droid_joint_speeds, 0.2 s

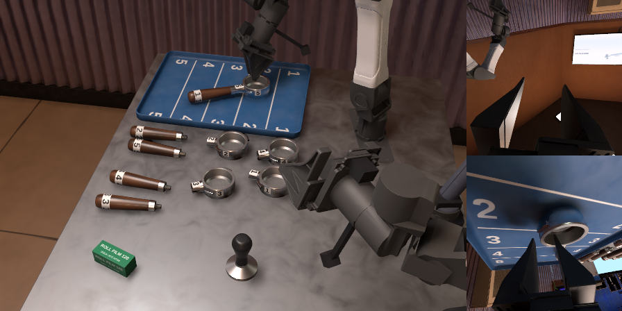R joints -46 8 116 42 61 -59, 323 -504 39, 49 19 -85, -28 96 4, 30. L joints 28 -45 154 -24 55 -14, 288 78 245, 45 -89 7, 85 45 29, 60. Camera 404 690 819, -2 -75 -66, -100 2 0

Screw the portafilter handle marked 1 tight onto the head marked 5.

[-0.04, -0.16, -0.37, 0.52, -0.01, -0.05, 0.60, 0.00, 0.00, 0.00, 0.00, 0.00, 0.00, 0.20]
